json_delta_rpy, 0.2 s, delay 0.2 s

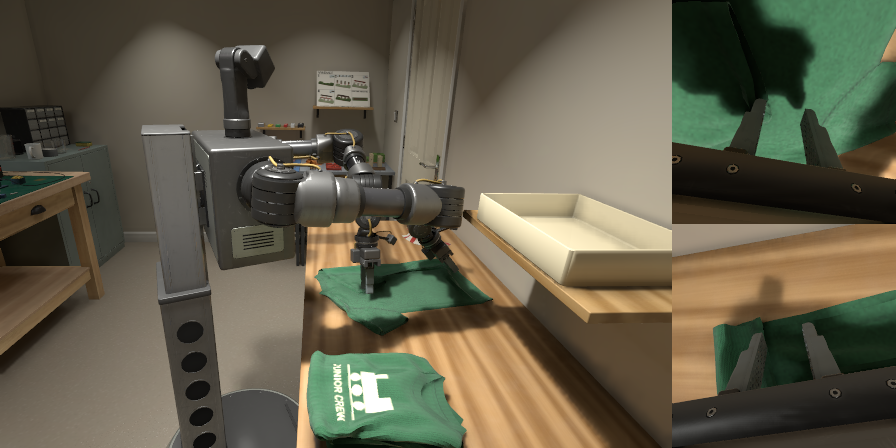R 693 -118 31, 65 -12 -75, -23 -97 -5, 39. L 364 -136 32, -5 -21 -98, -23 -95 22, 38. Base. Camera -135 -939 566, 41 84 -34, 90 -43 2

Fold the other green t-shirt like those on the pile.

{"left": {"grip": 0.37}}
